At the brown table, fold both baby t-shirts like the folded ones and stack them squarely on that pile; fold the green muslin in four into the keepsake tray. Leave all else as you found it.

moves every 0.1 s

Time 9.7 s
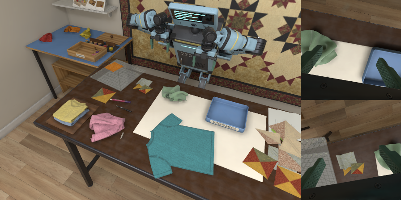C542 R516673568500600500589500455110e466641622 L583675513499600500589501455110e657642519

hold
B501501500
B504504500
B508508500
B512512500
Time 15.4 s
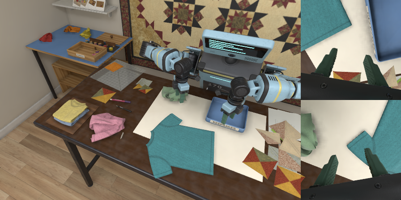C542 R541692458501600500524500403055e497647520 L599692417500600500579500561054e675639415

R495512498500512500495 L491511505500484500496e491510496
R496512498500512500500 L491512504500485500500
R496512498500511500495 L491512504500486500495
R496512498500510500500 L492512505500486500500
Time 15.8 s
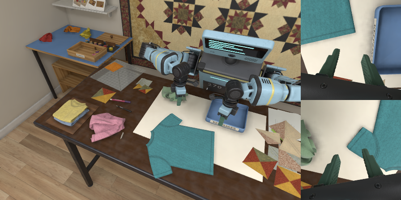C542 R539697457501600500507500400045e496649520 L595697419500600500562500578045e671642414

R496512498500509500497e499501501 L492512504500487501496
R497512498500509500500 L493511504500488501500
R497512498500509500496 L494512504500489500497
R497513499500508500500 L494512503500490500500
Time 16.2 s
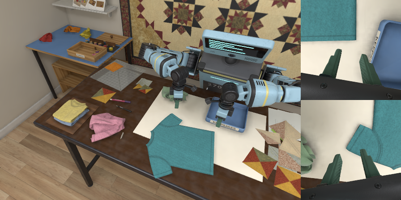C542 R538702456501600500492500400038e495650520 L591703421499600500546500589038e668643414

R497512499499507500500 L494511503500491500500
R498512499499506500500 L496511503500492500500
R498511499500505500496 L496511502500493500496
R498511499500505500500 L496511502500493500500
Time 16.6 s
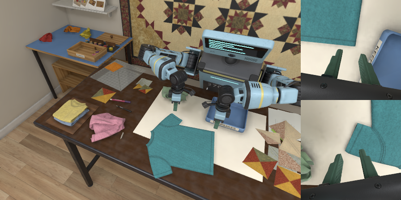C542 R537708456501600500483500401034e494652520 L589708422499600500534500594034e665644414

R498511499500504500500 L497511502500494500500
R498511499500503500500 L497511502500496500500
R499511499500503500500 L498510501500497500500
R500511499 L498510500500497500500
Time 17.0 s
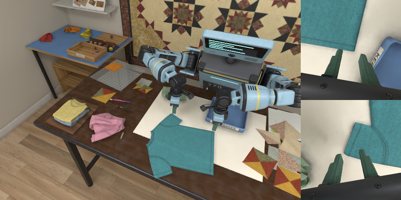C542 R536713456501600500477500403034e494654520 L588712422500600500527500596034e663645414

R500510500500502500500 L499510501500497500497
R500510500e501500498 L499510501500498500497
R499509500 L499509500
R500508500 L500508500
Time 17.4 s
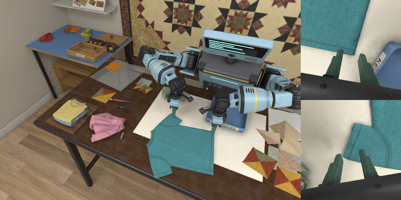C542 R536717455501600500476500403034e493655520 L587717422500600500524500597031e662647413

R500509500 L500508500e500500500
R500508499 L500508500
R500507500 L500507500
R500507500 L500507500
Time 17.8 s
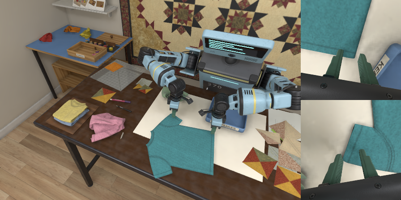C542 R536721455501600500476500403034e493657519 L587720422500600500524500597031e661648413

R500507500 L500507500
R500506500 L500506500
R500505500 L500505500
hold
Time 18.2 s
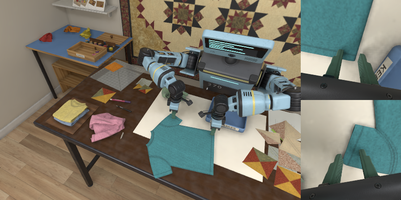C542 R536723455501600500476500403034e493658519 L587723422500600500525500597031e661649412

L500501500
hold
hold
R500502499 L500501500
R500503499 L499503500
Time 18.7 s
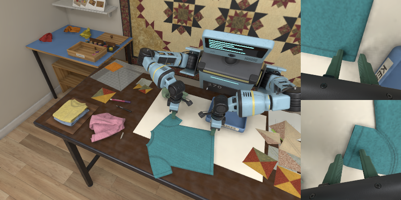C542 R536724455501600500476500403034e493658519 L587723422500600500524500597031e661650412

R500504499 L499505499
R500505499 L499505498
R500505499 L499504499
R500504499500500501497 L499505499
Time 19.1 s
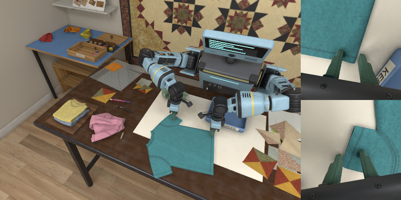C542 R536725455501600500476500403034e493659518 L587725422500600499524501597031e660650412

R499503499500500500508
R499503499 L500505499501500500500
hold
hold
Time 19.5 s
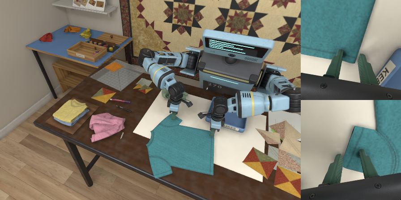C542 R536726455501600500476500403033e493659518 L587725422499600499524501597031e660651412

hold
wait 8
R500503499500500500495 L500505499501500500496
hold
R499503499
